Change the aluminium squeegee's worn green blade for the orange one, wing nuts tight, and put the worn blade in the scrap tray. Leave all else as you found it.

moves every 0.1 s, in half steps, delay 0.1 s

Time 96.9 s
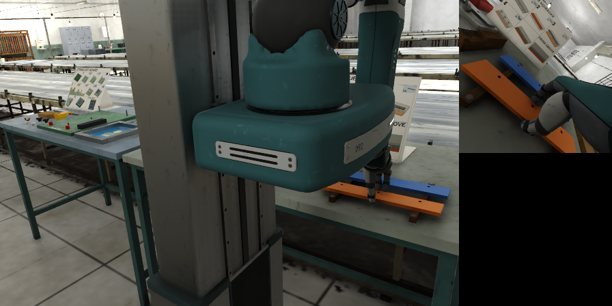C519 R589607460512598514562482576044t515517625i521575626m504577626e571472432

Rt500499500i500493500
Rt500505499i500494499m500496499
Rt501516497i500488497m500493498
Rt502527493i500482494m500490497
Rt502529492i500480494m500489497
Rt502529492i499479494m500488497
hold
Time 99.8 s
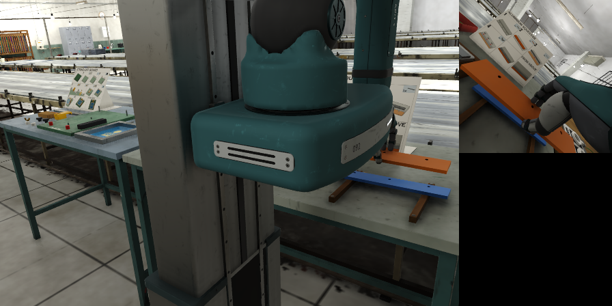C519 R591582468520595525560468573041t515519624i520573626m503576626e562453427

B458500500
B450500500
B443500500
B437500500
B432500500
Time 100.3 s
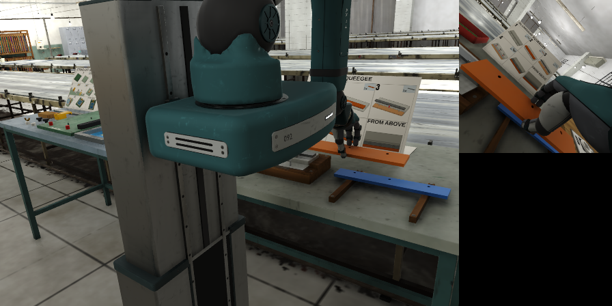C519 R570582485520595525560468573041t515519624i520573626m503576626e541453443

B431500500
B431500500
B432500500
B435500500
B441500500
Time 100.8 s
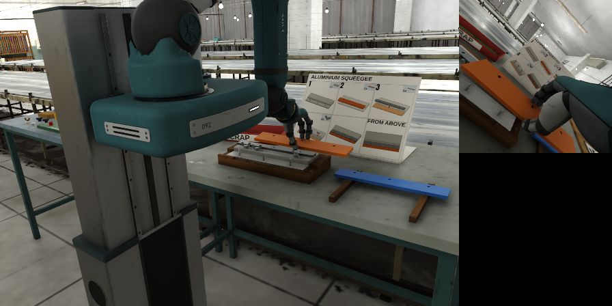C519 R542582507520595524560468573041t515519624i520573626m503576626e513453466

B448500500
B456500500
B465500500
B475500500
B487500500
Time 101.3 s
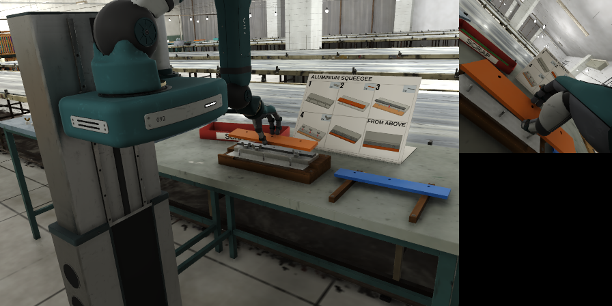C519 R525582521520595524560468573041t515519624i520573626m503576626e496453479

hold
hold
hold
hold
hold
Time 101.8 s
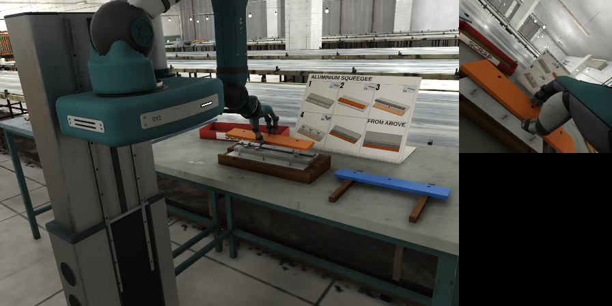C519 R524582521520595525560468573041t515519624i520573626m503576626e495453480

hold
hold
R494518508497500505500
R487538516492498512500
R484548518489498515500
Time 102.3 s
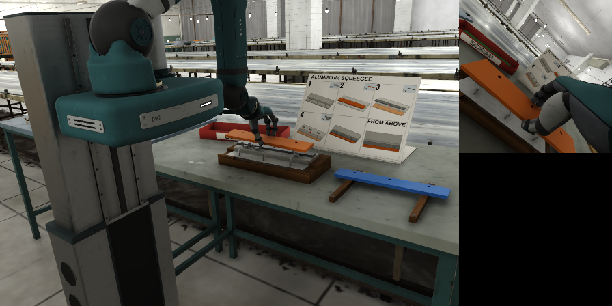C519 R523586523516596522561473574041t515519624i520573626m503576626e495455481

R486544517489498512500
R489534512492498509500
R492520509495500507500
R495510504
R498502501498500501500
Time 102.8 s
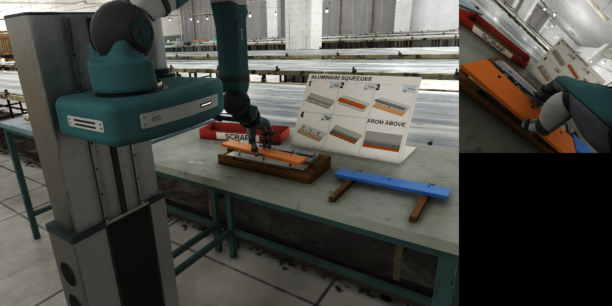C519 R520594526508598516562483576041t515519624i520573626m503576626e495460485

hold
hold
hold
R498502501
R498506501
R500510500
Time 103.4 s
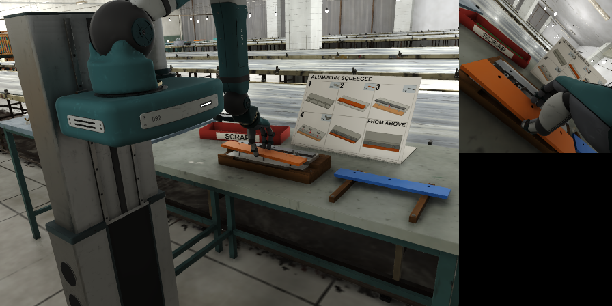C519 R520595526508598516562483577041t515519624i520573626m503576626e495460485

R499510498
R499510498
R500510500
R500510500
R500510500
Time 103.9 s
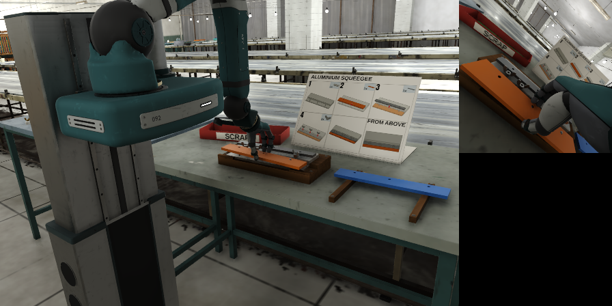C519 R520598526508598516562483577041t515519624i520573626m503576626e496463486

R499510498
R499510498
R500510500
R500510500
hold
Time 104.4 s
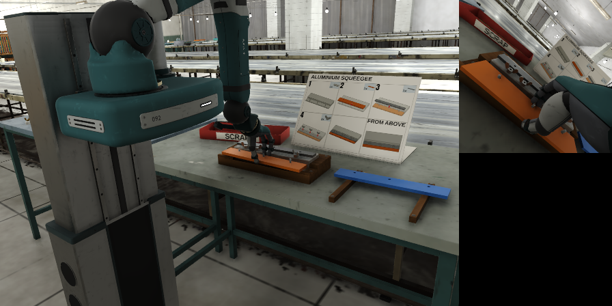C519 R520601526508598515562483577041t515519624i520573626m503576626e497466487

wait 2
R500500500500500500500t500515497i500489498m501494498
Rt500499500i500500499m500499500
Rt500498500i500502500m500502500
R498500501t500496500i500505500m500504500
Rt500490500i500511500m500511500
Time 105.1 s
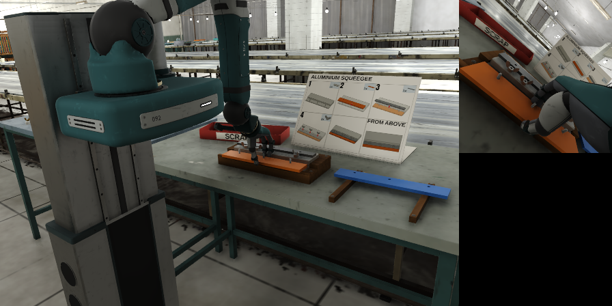C519 R520601526508598515562483577046t515516624i520576626m504578626e497466487

Rt500491500m500507500
Rt500495500m500503500
R500500500
Rt500501500i501500500
Rm500502500
R500500500
hold
R500494500
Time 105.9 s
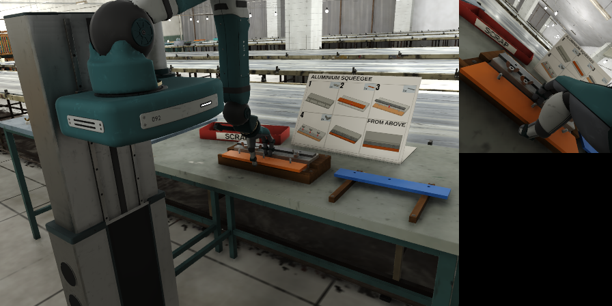C519 R520601526508598515562483577060t515509624i521584625m504584625e497466487

R500484500
R500470500
R499454498m500499500
R499450498
R499460498
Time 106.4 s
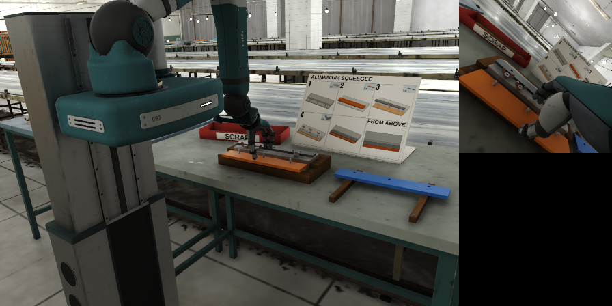C519 R520592526508598516562483577060t515509624i521584625m504584626e495458484

R500476500
R500490500
hold
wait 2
Rt500498501i499503501m500495498
Rt500491501i497510501m500481489
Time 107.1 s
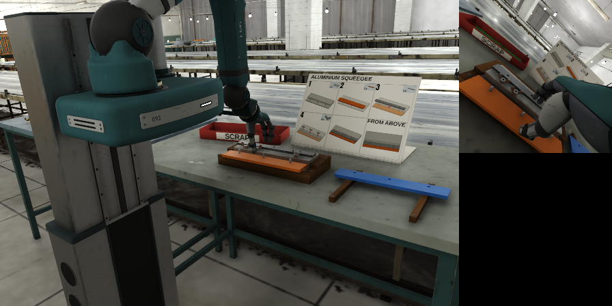C519 R520589526508598515562483577060t515509625i521585626m504583625e494455483

Rt500484500i495516500m501463469
Rt500483498i495516498m502467460
Rt501488497i497510497m502482464
Rt501494498m501495480
hold
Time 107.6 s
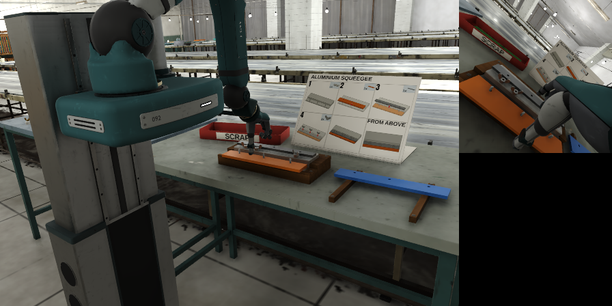C519 R520589526508598515562483577070t515489623i516605624m506543578e494455483

Rm500500497
hold
R504500505t500514502i500485502
R511500517t500517499i500481497
R519502529498500501500t500516496i500484494
R523504533t500511490i501486483
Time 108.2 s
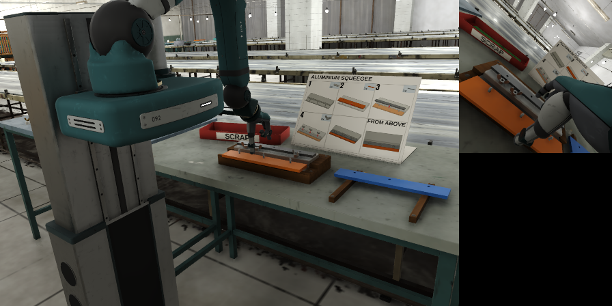C519 R522590528508599515562483577049t516502623i516588623m506543575e494456483

R523506533497500503500t500511484i500489486
R521504532t501512487i501490491
R523502533497498500500i500498498
R523504533497498500500t500503498i501497500
R523506533498500501500i500499500
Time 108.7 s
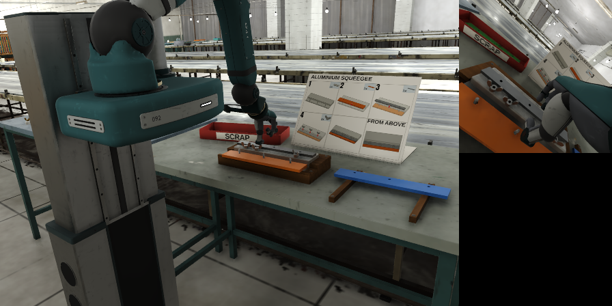C519 R528591537506599513561486578025t517519607i516574608m506543575e495459485

R523510530498500501500t500505499i501494498m500500498
R519512526t500502500i500499500m500500499
R510518515t500505499i500495499m500500498
R505518506500500500500t500498500i500501501m500500501
Rt500499500i500502501
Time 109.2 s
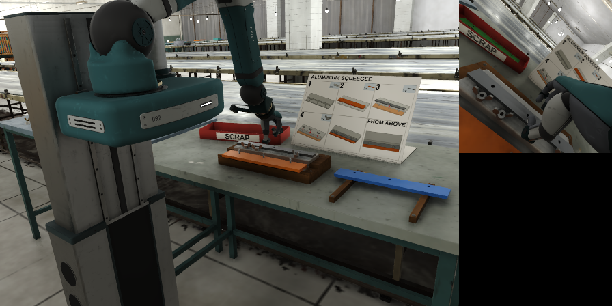C519 R532594543505599512561488578019t516523606i517569607m506544573e496464487

Rt500499500
hold
hold
R500516500
R500532500501502502500
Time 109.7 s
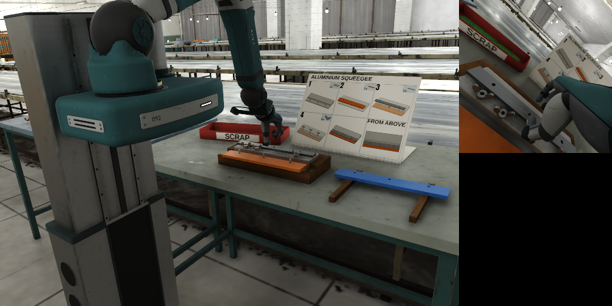C519 R533596543505599512562488578021t516522606i517572608m506543574e497465487

R499532498
R499520498500500500500
R499510498
R500502500
hold
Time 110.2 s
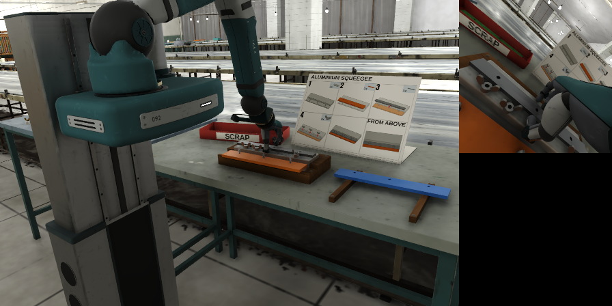C519 R532601543505599512562488578021t516522606i517572608m506543574e498470489

hold
Rt501505501i500495500
hold
Rt501504500i501495500
Ri501495500
Rt500502500i500495500
Rt500498500i500499500
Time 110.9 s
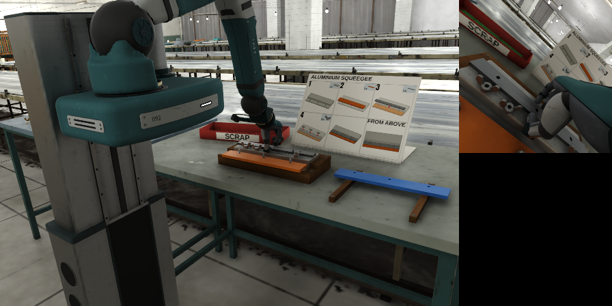C519 R533601543505599512562488577013t517526607i517565609m506543574e498469489

Rt500501499i501497498m500500499
Rt500502498m500500497
Rt500504498i500495498
Rm500500497
Rt500504499i501494498m500500497
Rt500504498i501493497m500500497
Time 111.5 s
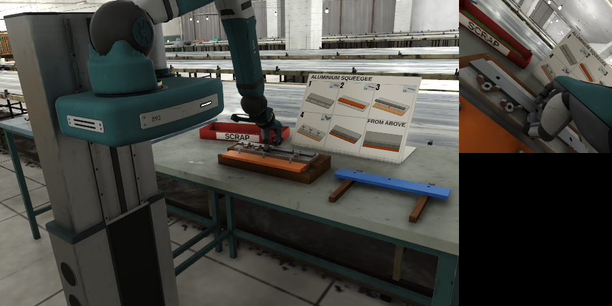C519 R532601543505599512562488578013t517526607i517565608m506544570e497469489

Rt500505498
R500500500
R500494500t501506497i502491496m500501498
R500486500
R500474500t501507497i502490496m500500498
R499468498t500508496m500500498
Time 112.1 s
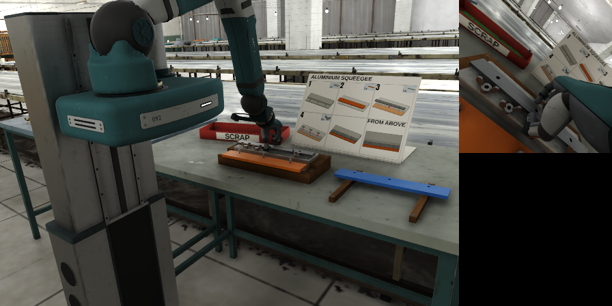C519 R532599543505599512562488578013t518526607i518565608m506544567e497467488

R495464491
R487466482t500510496i502489495m500500498
R476478468
R466492456
R464500454
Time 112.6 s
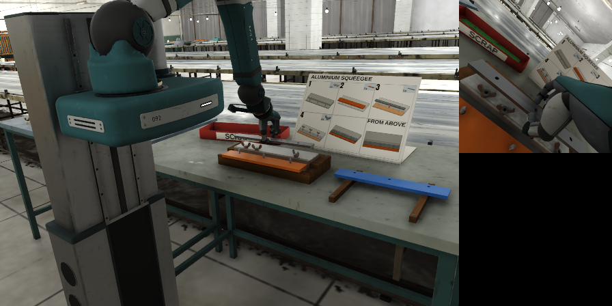C519 R530592539505599512562488577013t518526607i519565608m506544564e495460485

R468502459t500511494i501489494m500501499
R476510468
R484518477
R491522489
R497518497
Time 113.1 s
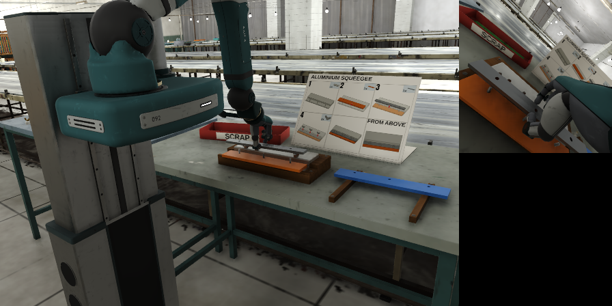C519 R522595530505599512562488578013t518527607i518565608m506545563e495460485

R500510500
hold
hold
hold
R500502500
R500506500
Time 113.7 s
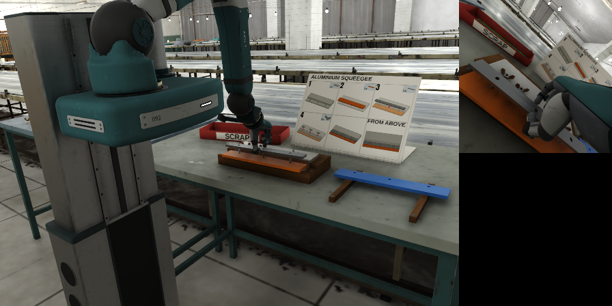C519 R522597530505599512562488578013t518527607i518565608m506545563e495462486

R500508500
R500508500
R500510500
R499510498
R499508498
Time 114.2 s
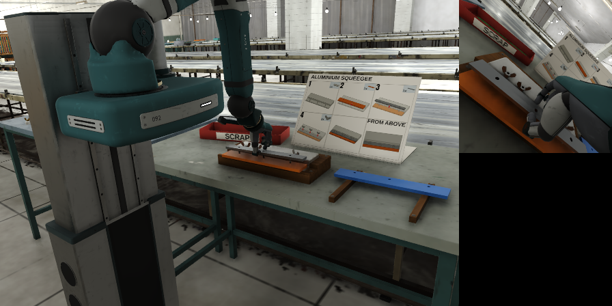C519 R522600530505599512562488578013t518527607i518565608m506545563e496464487

R500508500
R500510500
R500510500
R500506500
hold
